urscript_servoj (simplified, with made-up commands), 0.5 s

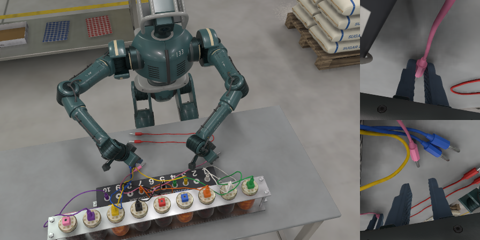R joints 104 43 -116 79 134 -80 80, 481 -203 901, -29 41 -86, -81 -59 -1, 26. L joints 95 8 -116 66 100 -100 -10, 496 132 835, -21 46 -86, -91 -42 0, 14. Torso joints 318. Base. Camera 1271 -176 2050, -64 13 -76, 21 98 -1
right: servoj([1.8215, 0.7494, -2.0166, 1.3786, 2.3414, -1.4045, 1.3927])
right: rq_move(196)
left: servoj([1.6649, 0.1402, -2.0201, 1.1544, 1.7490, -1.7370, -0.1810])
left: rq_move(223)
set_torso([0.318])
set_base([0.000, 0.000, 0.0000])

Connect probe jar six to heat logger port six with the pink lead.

right: servoj([1.7163, 0.7330, -2.0207, 1.3735, 2.2918, -1.3077, 1.3734])
right: rq_move(205)
left: servoj([1.6627, 0.1413, -2.0231, 1.1539, 1.7443, -1.7321, -0.1807])
left: rq_move(255)
set_base([0.000, 0.000, 0.0002])
